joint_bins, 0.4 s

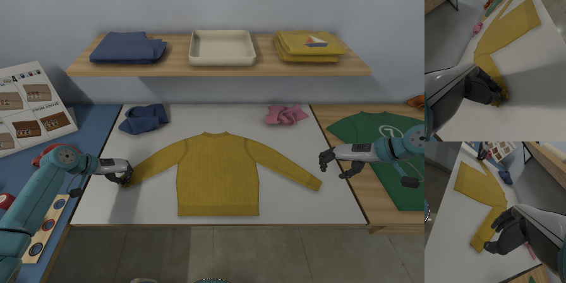R joints 16 47 -4 89 78 -77 -56, 440 -376 124, 0 0 -100, 55 83 1, 36, tips 15 21 124, 21 72 125, 4 73 125. L joints 20 30 -8 74 64 -69 -63, 467 314 17, 0 0 -100, -57 82 0, 0, tips 14 -39 125, 21 -52 126, 4 -51 125. Torso joints 392. Base. Head 0 50. Camera 119 0 644, 65 0 -76, 0 -100 0

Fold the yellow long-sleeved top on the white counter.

128 128 128 128 128 128 128 96 128 128 128 128 128 128 128 128 128 128 129 127 134 126 126 133 0 129 121 121 127 133 124 128 130 126 128 128 128 128 128 128
